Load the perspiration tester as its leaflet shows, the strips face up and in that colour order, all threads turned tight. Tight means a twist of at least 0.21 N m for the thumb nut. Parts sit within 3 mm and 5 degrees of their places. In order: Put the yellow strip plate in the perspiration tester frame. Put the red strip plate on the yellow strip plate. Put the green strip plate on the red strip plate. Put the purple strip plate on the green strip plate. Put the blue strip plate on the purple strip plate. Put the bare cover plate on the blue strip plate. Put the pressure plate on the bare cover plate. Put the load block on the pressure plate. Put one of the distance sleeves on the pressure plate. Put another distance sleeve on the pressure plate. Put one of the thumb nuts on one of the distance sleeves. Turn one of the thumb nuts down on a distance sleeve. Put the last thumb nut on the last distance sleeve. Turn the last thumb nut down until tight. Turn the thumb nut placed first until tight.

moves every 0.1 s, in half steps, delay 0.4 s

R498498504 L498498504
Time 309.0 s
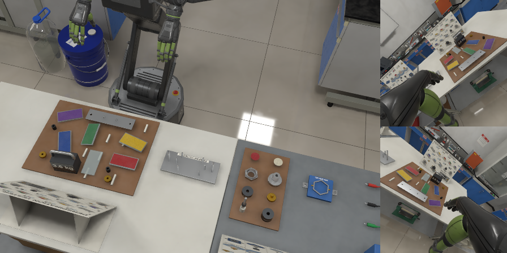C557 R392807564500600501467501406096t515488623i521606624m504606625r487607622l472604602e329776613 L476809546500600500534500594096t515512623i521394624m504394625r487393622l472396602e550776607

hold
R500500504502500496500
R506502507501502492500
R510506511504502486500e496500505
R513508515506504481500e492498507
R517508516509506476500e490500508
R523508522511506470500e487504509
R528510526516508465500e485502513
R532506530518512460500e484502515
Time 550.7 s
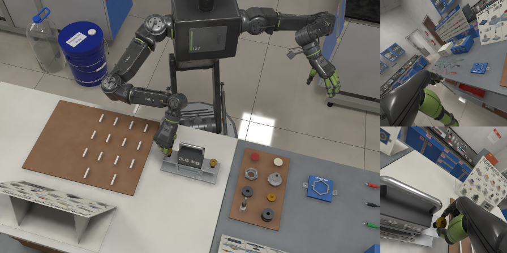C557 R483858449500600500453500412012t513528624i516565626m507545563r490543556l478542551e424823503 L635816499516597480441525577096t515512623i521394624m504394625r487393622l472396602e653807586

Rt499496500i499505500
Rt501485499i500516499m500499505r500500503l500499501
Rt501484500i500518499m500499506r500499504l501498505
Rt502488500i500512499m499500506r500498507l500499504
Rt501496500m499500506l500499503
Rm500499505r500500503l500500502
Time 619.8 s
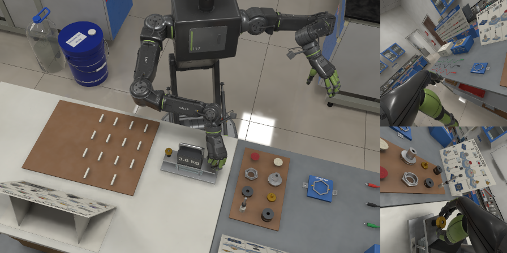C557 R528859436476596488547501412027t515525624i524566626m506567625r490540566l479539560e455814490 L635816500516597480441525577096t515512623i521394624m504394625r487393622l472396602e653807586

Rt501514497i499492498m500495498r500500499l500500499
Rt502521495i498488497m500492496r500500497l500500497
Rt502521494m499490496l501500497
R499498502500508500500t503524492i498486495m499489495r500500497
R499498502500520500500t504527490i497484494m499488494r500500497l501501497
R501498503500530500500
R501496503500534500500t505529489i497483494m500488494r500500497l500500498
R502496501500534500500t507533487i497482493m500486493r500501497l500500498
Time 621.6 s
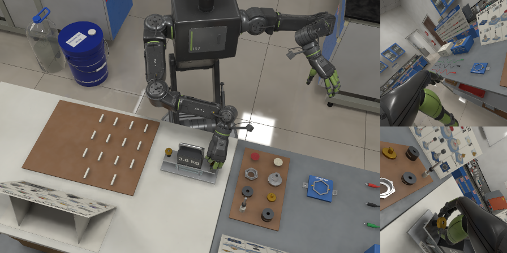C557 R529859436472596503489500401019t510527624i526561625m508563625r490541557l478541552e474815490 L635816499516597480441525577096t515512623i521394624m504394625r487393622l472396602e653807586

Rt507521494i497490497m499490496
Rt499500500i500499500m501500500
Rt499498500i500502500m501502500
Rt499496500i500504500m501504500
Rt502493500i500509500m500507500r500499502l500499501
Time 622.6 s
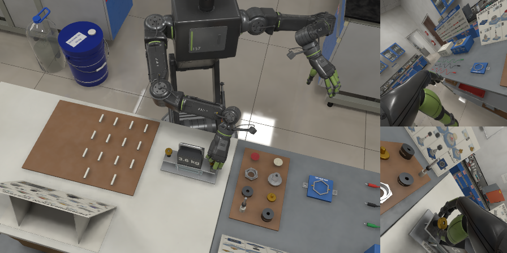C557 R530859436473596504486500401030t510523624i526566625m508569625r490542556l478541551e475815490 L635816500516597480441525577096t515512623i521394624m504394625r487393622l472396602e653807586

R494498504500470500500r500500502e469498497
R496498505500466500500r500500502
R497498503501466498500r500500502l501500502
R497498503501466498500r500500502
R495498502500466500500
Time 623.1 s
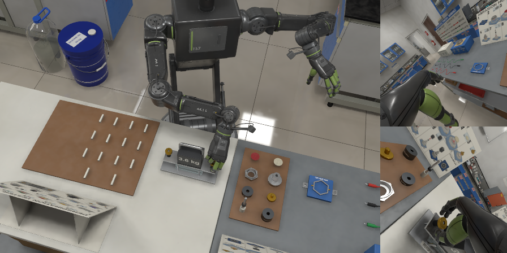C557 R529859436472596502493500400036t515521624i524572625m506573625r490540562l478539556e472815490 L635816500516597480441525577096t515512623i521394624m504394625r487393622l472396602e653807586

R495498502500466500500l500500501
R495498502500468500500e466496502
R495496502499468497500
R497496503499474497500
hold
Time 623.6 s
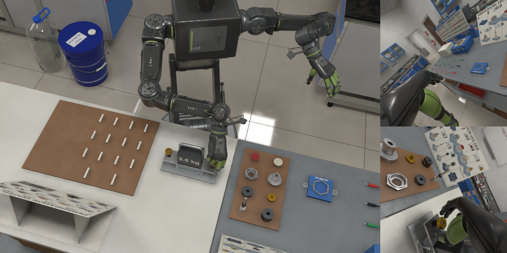C557 R529859436473596494524501403036t515521624i524572625m506573625r490540566l479539559e462815490 L635816499516597480441525577096t515512623i521394624m504394625r487393622l472396602e653807586

R497498501500496500500
hold
hold
Rt500504500i500496500m500496500
R497498503
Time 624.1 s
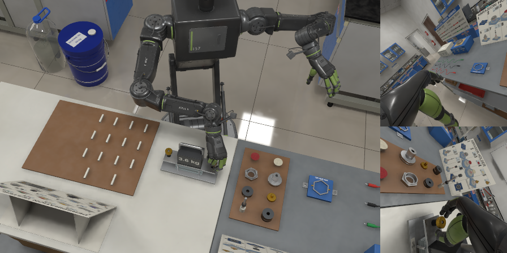C557 R528859436476596488546500411036t515521624i524572625m506573625r490540566l479539559e455815490 L635816500516597480441525577096t515512623i521394624m504394625r487393622l472396602e653807586

Ri500496500m500495500
Rt500503500i500496500m500495500
Ri500496500m500495500
Rt500503500i500496500m500495500
Rt500498500i500501500m500495500
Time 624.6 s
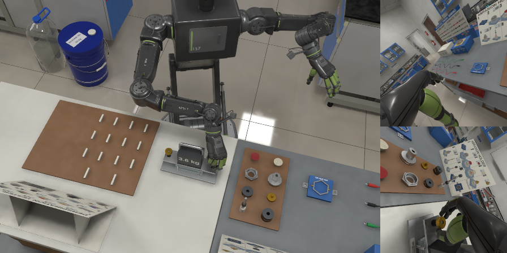C557 R528859436476596488547500412029t515524624i524568625m506569625r490540566l479539559e455815490 L635816499516597480441525577096t515512623i521394624m504394625r487393622l472396602e653807586

Rt500506499i499497499m500497499
Rt502522494i498489497m499491496r500501498l500500498
Rt503530490i498485496m499488494r500500497l501500497
R499498502500508500500i498486495r500500497
R500498500500522500500t503528490i498484495m500486494r500500497l501501497
R500498500500530500500r500500497
R502498501500534500500r500500497l500500498
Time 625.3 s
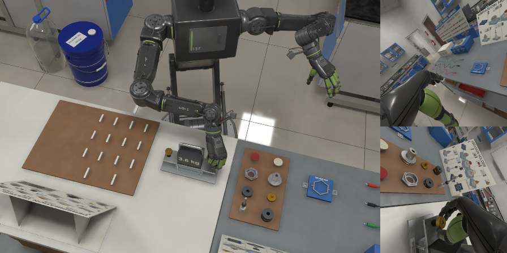C557 R528859436476596488547500412022t515526624i524565625m506563625r490540565l479539559e455815490 L635816499516597480441525577096t515512623i521394624m504394625r487393622l472396602e653807586

R501498503500534500500t506531488r500500497l500500498
R501498503500534500500t509535485i497484494m499484492l500500498
R501498503500534500500t511539483i497482494m498481491r500501497l500501498
R503498503500534500500t511540481i497481493m498480490l500501498e542494499
R504498502502534501500
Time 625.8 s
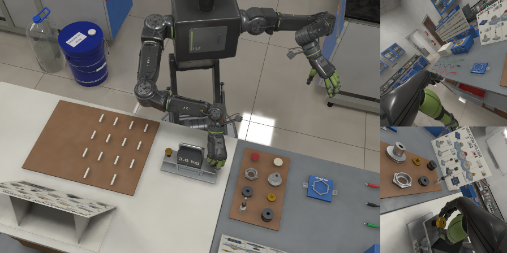C557 R529859436474596493529500404021t511527624i524563625m507562625r490540561l479540555e461815490 L635816499516597480441525577096t515512623i521394624m504394625r487393622l472396602e653807586

R505498502502534501500t512539481r500501499l500501499
R505496502500526500500
R507496503500512500500
Rt514539481i495481492r499502499
hold
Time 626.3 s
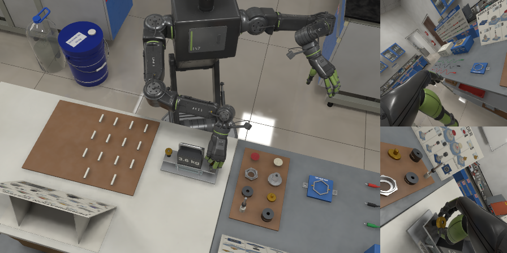C557 R528859436473596501498500400019t510528624i526563625m506562625r490541557l478541552e470814490 L635816499516597480441526577096t515512623i521394624m504394625r487393622l472396602e653807586

hold
Rt508521493i497490497m499490496r501500500
R507496503501500498500t499500500i500500501m500499500r501499500
Rt500498500i500502500m500502500r500499500
R505498502t501497500i501504500m501504500
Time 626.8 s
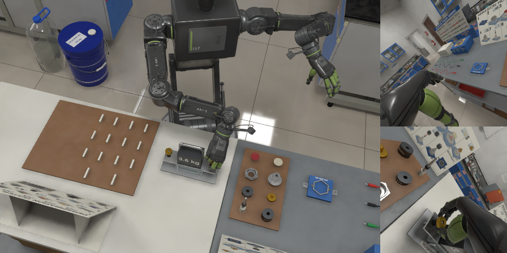C557 R528859436472596504486500401019t510528624i526562625m506562625r490543556l478542551e474814490 L635816499516597480441525577096t515512623i521394624m504394625r487393622l472396602e653807586

Rt503493499i500509499m501508499r500499502l500499501
Rt505494500i499508500m500507499r500498506l501497503
Rt504497500i498505500m500506499r500500505l501498505
Rt503500501m500502500r500499503l500499503
R495498502500492500500t502502501m500500501r500500502l500500502
R496498505500478500500m500499501r500500502l500500502
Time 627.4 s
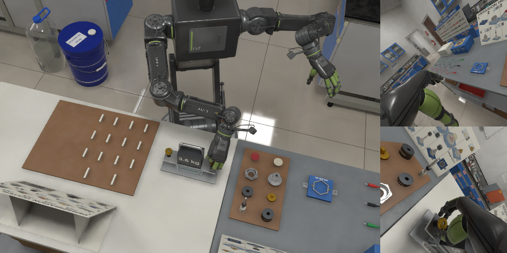C557 R530859436473596504486500401029t510523624i526567625m507568625r490542556l478541551e475814490 L635816500516597480441525577096t515512623i521394624m504394625r487393622l472396602e653807586

R496498505500470500500i499500500r500500502
R496498505500466500500r500500502
R497496503500466500500r500500502l501500502
R495496502500466500500r500500502e465496500
R495498502501468498500
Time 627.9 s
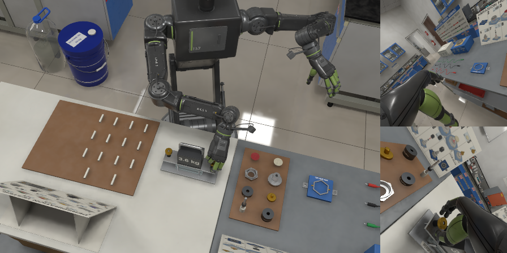C557 R529859436472596503493501400036t515521624i524572625m507573625r490541562l478539556e472814490 L635816500516597480441525577096t515512623i521394624m504394625r487393622l472396602e653807586

R495498502499468497500l500500501
R497498503500466500500
R495498502500466500500
R495498502501474498500
R497498503501488498500
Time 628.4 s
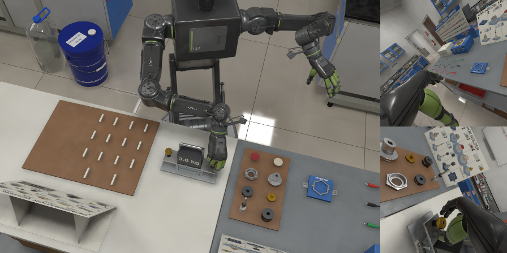C557 R529859436473596494524501403035t515522625i524572625m507572626r490541565l479539559e463814490 L635816499516597480441525577096t515512623i521394624m504394625r487393622l472396602e653807586

hold
R499496502498500499500
hold
hold
Rt500505500i500496501m500494500
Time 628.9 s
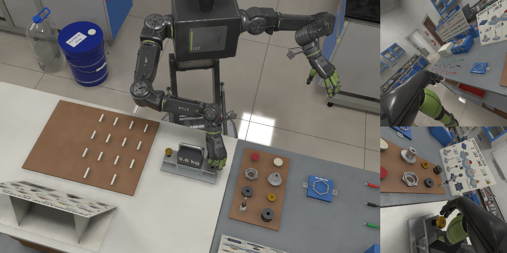C557 R528859436476596488547501412035t515522625i524572625m507572626r490540566l479539559e455815490 L635816499516597480441525577096t515512623i521394624m504394625r487393622l472396602e653807586

hold
Rt500505500i500495500m500494500
Rt500500499i500493500m500494500
Rt500499500i500494500m500494500
Rt500501500i500499500m500499500
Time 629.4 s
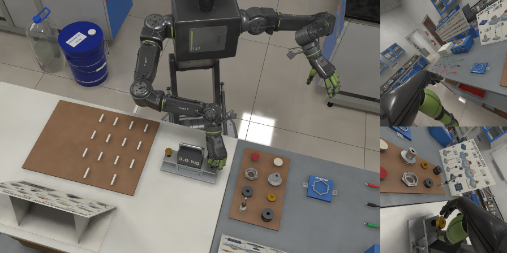C557 R528859436476596488547500412031t515524625i524571626m507569626r490540566l479539559e455815490 L635816499516597480441525577096t515512623i521394624m504394625r487393622l472396602e653807586

Rt501518496i499493498m499494497r500500499l500500499
Rt503533488i498486494m499487493r500500497l500500497
Rt505542481i497480492m499481490l501500497
Rr500500497
R500498500500508500500i497478492m499482491r500500497l501501498
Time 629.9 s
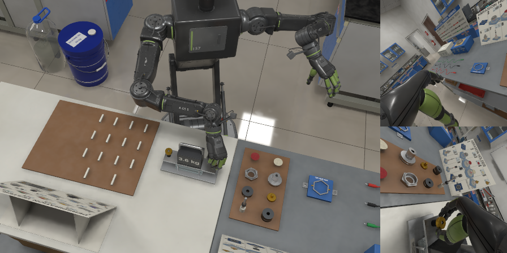C557 R528859436476596488547500412025t515524625i524565626m507564626r490540566l479539559e455815490 L635816499516597480441525577096t515512623i521394624m504394625r487393622l472396602e653807586

R502498501500520500500l501501498
R502496501500530500500r500500497l500500498e531490494
R502496501500534500500t508540481r500500497l500500498
R502496501500534500500
R504496502500534500500t511540481i496480492r499501498l500501498
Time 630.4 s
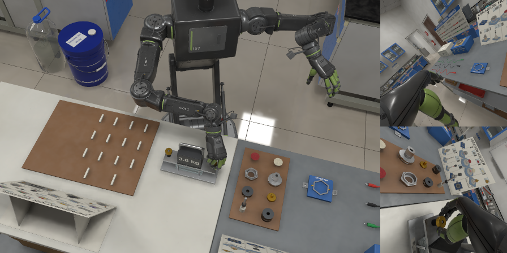C557 R528859436475596489543500410019t513528624i524564625m506561624r490540561l479540555e456815490 L635816500516597480441525577096t515512623i521394624m504394625r487393622l472396602e653807586

R504496502500536500500
R504496502502536501500t513540481r500501498
R505496502502534501500
R506496501500534500500t514540480r500501499l500501499
R505496502500526500500
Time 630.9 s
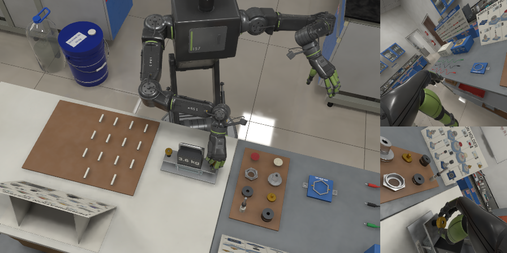C557 R528860436473596497514500401018t509528624i525563625m505562624r490541558l479540552e464814490 L635816499516597480441525577096t515512623i521394624m504394625r487393622l472396602e653807586

R505496502500514500500
Rt515540481i495480492r500501499
hold
hold
Rt508522493i497489496m500491496
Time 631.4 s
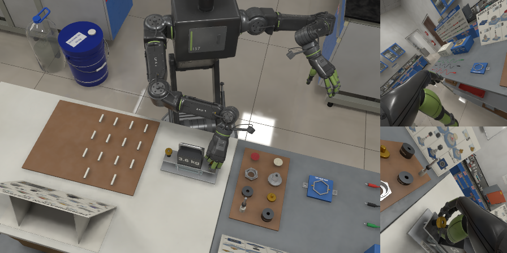C557 R528860436473596504487501401018t510528624i526563625m505562624r490542556l478541551e473814490 L635816499516597480441526577096t515512623i521394624m504394625r487393622l472396602e653807586

Rt499500500i501500500m500499500
Rt499498500i501502500m500502500
Rt500497500i501504500m500504500
Rt503492500i500509500m500509500r500498502l500499501
Rt505493499i499507500m501508499r500499504l501497503
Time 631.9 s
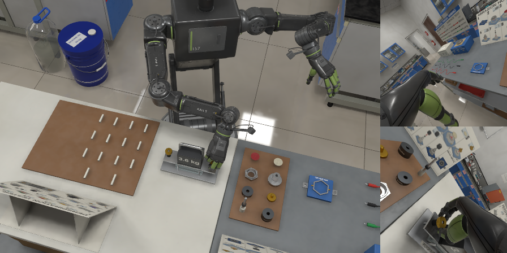C557 R528859436473596504486500401020t511527624i525563625m505562625r490543556l478541551e474814490 L635816499516597480441525577096t515512623i521394624m504394625r487393622l472396602e653807586

Rt504497500m502507499r500497505l500498505
Rt503501500i499501500m501501500r500499506
R495498502500492500500t501502501l500500502
R497498503500480500500r500501503l501500502
R497498503500470500500t501501500i499500500r500500502
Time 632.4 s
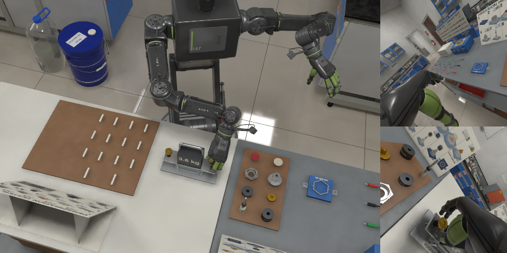C557 R530859436473596504486501401038t513519624i525572625m505572625r490541558l479539553e475814490 L635816500516597480441525577096t515512623i521394624m504394625r487393622l472396602e653807586

R496498505500466500500r500500502l500500502
R494498504500466500500r500500502l500500502
R495498502500466500500e465496500
R497498503501466498500
R497498503499466497500l500500501
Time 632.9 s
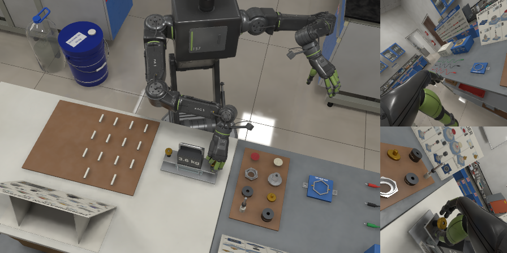C557 R529859436472596500502501400036t515521624i524572625m506572625r490540564l479539557e471815490 L635816500516597480441525577096t515512623i521394624m504394625r487393622l472396602e653806586

R495500502500466500500
R493498501500468500500
R495496502501476498500
R497498503501488498500
R497498501498496499500
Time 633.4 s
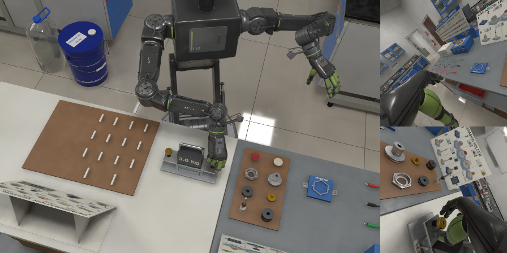C557 R529860436474596491533501406036t515521624i523572625m506572625r490540566l479539559e460815490 L635816499516597480441525577096t515512623i521394624m504394625r487393622l472396602e653807586

hold
R499496502500500500500
hold
hold
Rt500504500i500496500m500496500
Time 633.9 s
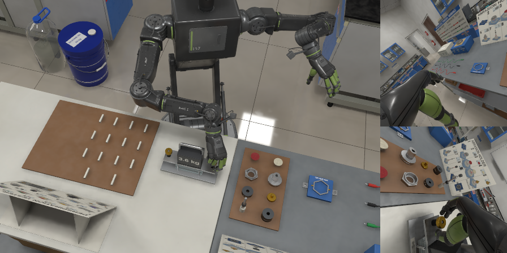C557 R528859436476596487547500412036t515521624i523572625m506572625r490540566l478539560e455815490 L635816499516597480441525577096t515512623i521394624m504394625r487393622l472396602e653807586

hold
Rt500504500i500496500m500496500
Rt500504500i500496500m500496500
Rt500499500i500496500m500496500
Ri500496500m500496500
Ri500501500m500496500
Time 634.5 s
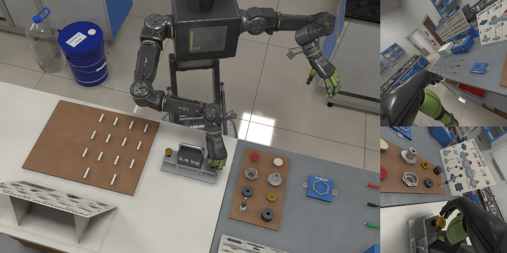C557 R528859436476596488547501412029t515524624i523569625m506569625r490540566l478539560e455815490 L635816499516597480441525577096t515512623i521394624m504394625r487393622l472396602e653807586

Rm500496500
Rm500498500
Rt501513498i499494499m500496498r500500499l501500499
Rt502521495i499489498m500492496r500500497l501500497
Rt501519495
R499498502500508500500t502522493i499489496m500490495r500500497l501500497
R499498502500522500500t502525491i498487495m499488494r500500497l501500497
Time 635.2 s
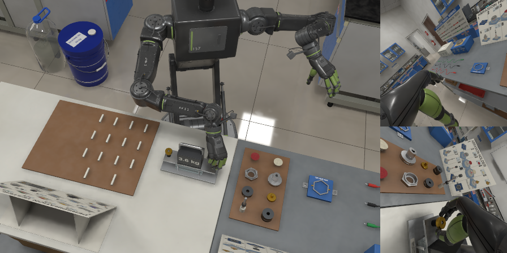C557 R528859436476596488547501412027t515523624i524567625m506563626r490540566l478539560e456815490 L635816499516597480441525577096t515512623i521394624m504394625r487393622l472396602e653807586

R501498503500530500500t503527490i498486495m499487494
R502498501500534500500i498487496r499500497l500500498e535492496
R502498501500534500500t505529490i498486496m500486494r499500497l500500498
R501498503500534500500t507533487i497485495m500485493
R501498503500534500500t509537484i497484494m499483492r500501498l500501498
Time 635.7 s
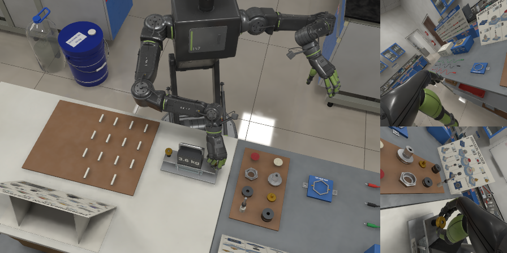C557 R528859436475596490540501408021t515527624i524564625m506562625r491540562l480539556e457815490 L635816499516597480441525577096t515512623i521394624m504394625r487393622l472396602e653807586

R501498503500534500500t511539482i497483493m498481490r500501498
R501498503500534500500m499481491l500501499
R502496501500534500500r500501499l500501499
R504496502502526501500
R505498504502514501500t513538482r500502499l500501499
